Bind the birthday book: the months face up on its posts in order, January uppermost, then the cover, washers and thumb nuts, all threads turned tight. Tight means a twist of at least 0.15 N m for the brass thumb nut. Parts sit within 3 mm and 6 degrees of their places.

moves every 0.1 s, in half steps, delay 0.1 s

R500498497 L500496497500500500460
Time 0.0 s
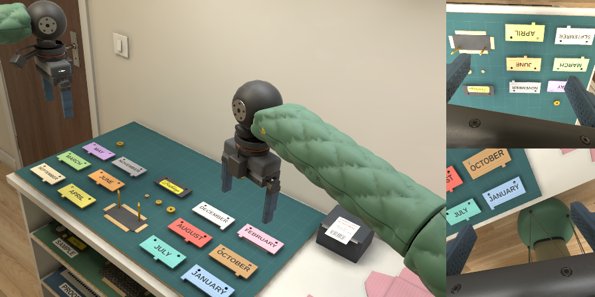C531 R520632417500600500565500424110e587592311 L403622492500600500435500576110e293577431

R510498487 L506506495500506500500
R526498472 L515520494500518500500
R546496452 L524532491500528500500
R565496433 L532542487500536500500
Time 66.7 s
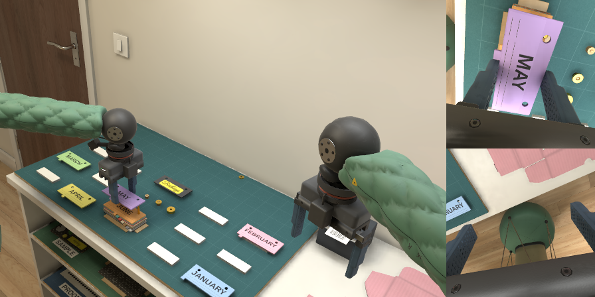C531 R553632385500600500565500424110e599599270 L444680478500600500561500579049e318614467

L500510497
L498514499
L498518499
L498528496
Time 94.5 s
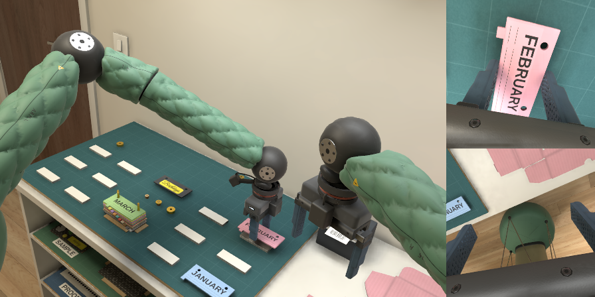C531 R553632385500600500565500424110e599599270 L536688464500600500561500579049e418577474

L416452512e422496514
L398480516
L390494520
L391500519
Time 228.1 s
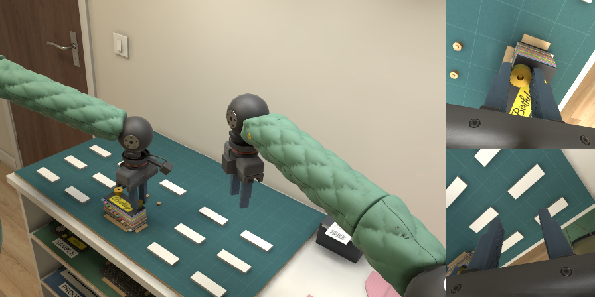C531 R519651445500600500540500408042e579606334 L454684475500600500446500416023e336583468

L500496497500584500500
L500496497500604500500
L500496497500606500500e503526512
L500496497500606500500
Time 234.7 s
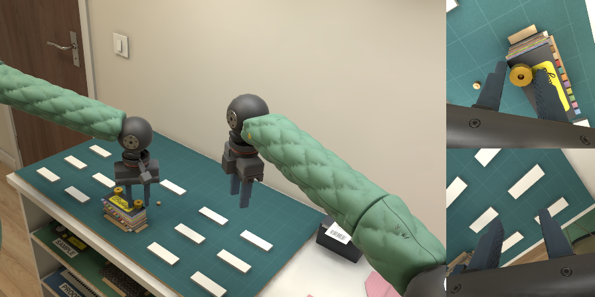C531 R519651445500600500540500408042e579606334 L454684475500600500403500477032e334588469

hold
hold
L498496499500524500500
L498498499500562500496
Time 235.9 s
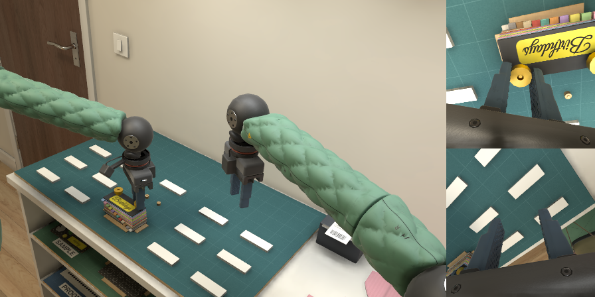C531 R519651445500600500540500408042e579606334 L454684475500600499471501596022e332595471

L500496497500604500500
L500498497501602498500
L498496496501602498500
L498496496500600500500e508510506
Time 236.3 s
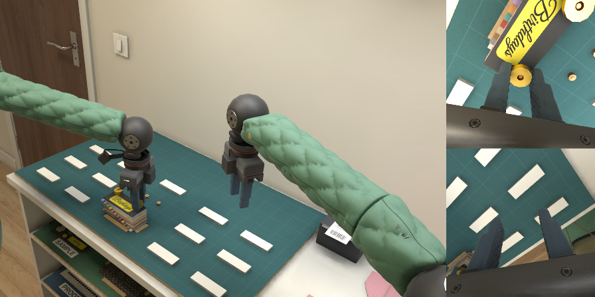C531 R519651445500600500540500408042e579606334 L454684475500600500552500586022e332596471

L500498497500604500500
L500498497500604500500
L500496497500604500500
L500496497500604500500e510508507
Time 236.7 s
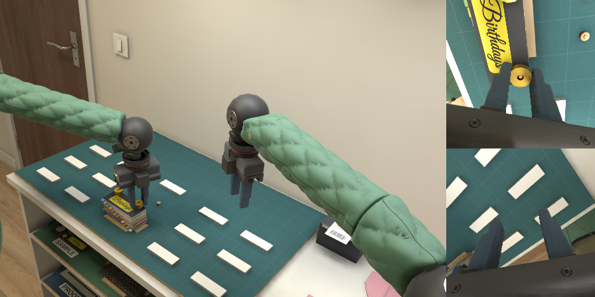C531 R519651445500600500540500408042e579606334 L454684475499600500596501527022e332598471

L500496497500596500500
L500496497501590498500
L500496497501580498500
L498496496500566500500
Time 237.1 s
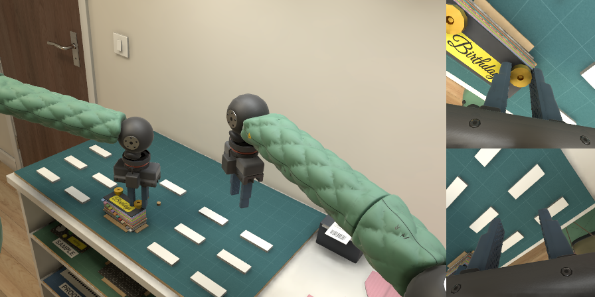C531 R519651445500600500540500408042e579606334 L455684475500600500596500473024e331600472

L498498496500548500500
L498498499500534500500
L498496499500522500493
L498496499500510500504
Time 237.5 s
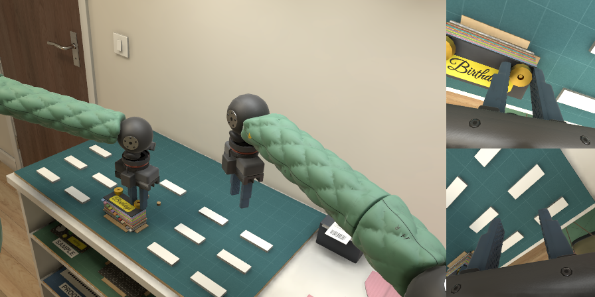C531 R519651445500600500540500408042e579606334 L455684475500600500585500448024e331600472

hold
hold
hold
hold
L500498497502498501536
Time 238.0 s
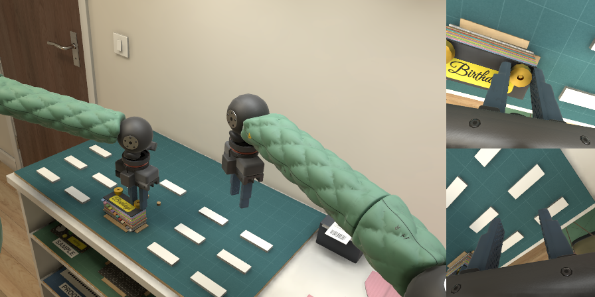C531 R519651445500600500540500408042e579606334 L454684475500600500585500447024e331601472

hold
L500496497500500500500
hold
L500486497
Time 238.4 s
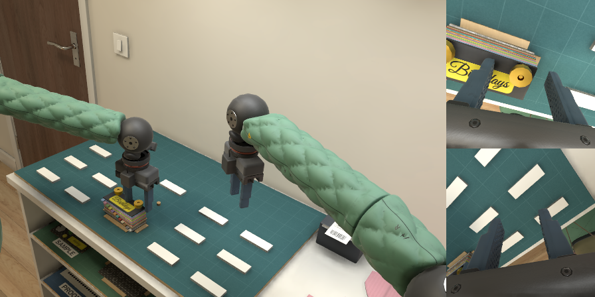C531 R519651445500600500540500408042e579606334 L454684476500600500585500447060e331600472

L500472497e506496502
L496446492e501496498
L491418486e490492493
L480406473e481494488
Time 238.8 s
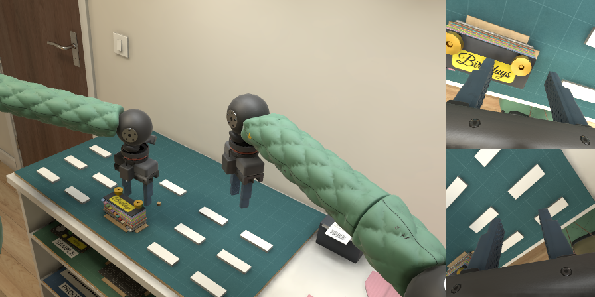C531 R519651445500600500540500408042e579606334 L454674474500600500585500447060e328600470

L468410456e471506486
L459418444e466518485
L456428442e468522486
L461442448e476518489
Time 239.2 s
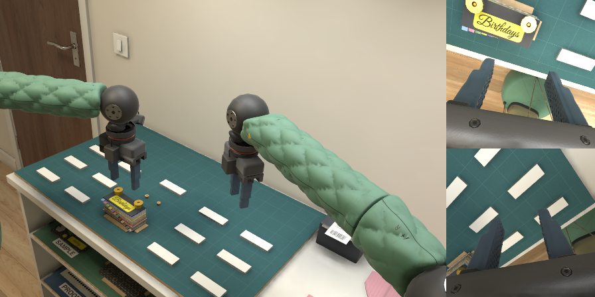C531 R519651445500600500540500408042e579606334 L446657465501600500585500447060e319605466

L473460462e486512495
L486478479
hold
L498496496
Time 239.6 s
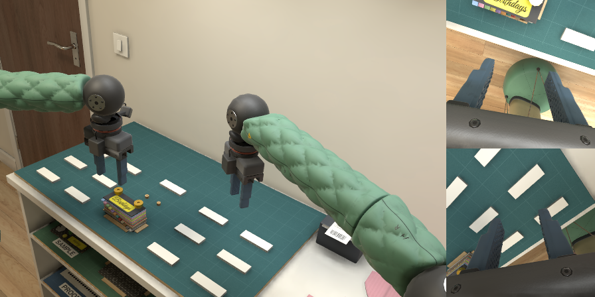C531 R519651445500600500540500408042e579606334 L442651460500600500585500447060e317607465

hold
hold
hold
hold
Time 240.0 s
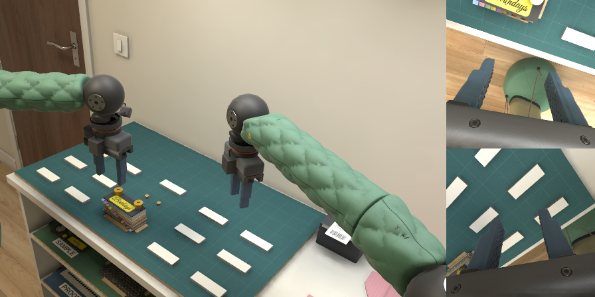C531 R519651445500600500540500408042e579606334 L442651460500600500585500447060e317607465

hold
hold
hold
hold
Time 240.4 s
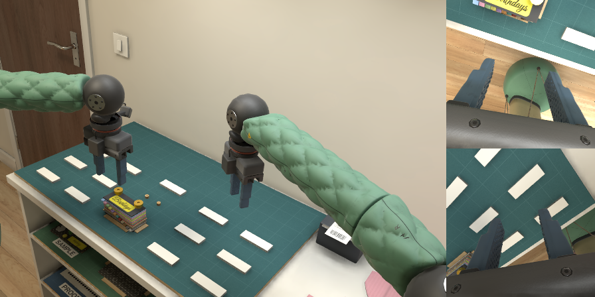C531 R519651445500600500540500408042e579606334 L442651460500600500585500447060e317607465

done
